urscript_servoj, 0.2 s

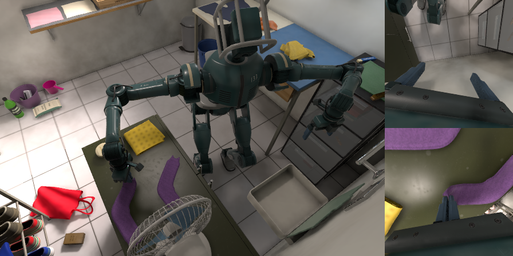R joints 88 91 -85 93 -87 89 -74, 382 -538 849, 7 5 -100, 97 -25 6, 3. L joints 106 74 -90 122 -78 100 -131, 359 312 919, 1 0 -100, 0 100 0, 110. Torso joints 265. Base. Camera 836 -346 1754, -59 11 -80, 18 98 -1
servoj([1.5358, 1.5826, -1.4845, 1.6174, -1.5199, 1.5463, -1.2835]) # right
rq_move(249) # right
servoj([1.8431, 1.2937, -1.5671, 2.1304, -1.3667, 1.7501, -2.2854]) # left
rq_move(0) # left
set_torso([0.265])
set_base([0.000, 0.000, 0.0000])

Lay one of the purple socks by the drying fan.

servoj([1.5943, 1.5331, -1.3983, 1.5585, -1.5398, 1.6353, -1.2910]) # right
rq_move(245) # right
